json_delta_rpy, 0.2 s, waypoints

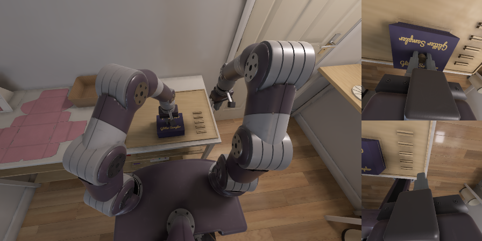R 403 -255 180, 0 0 -100, 28 -96 0, 0. L 401 -1 97, 2 0 -100, -2 -100 0, 21. Base. Camera 10 -10 746, 51 -7 -86, -13 -99 0

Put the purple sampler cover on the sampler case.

{"right": {"position": {"x": -0.1, "y": 0.1, "z": 0.0}, "grip": 0.01}, "left": {"position": {"x": 0.1, "y": 0.5, "z": -5.8}, "grip": 0.14}}
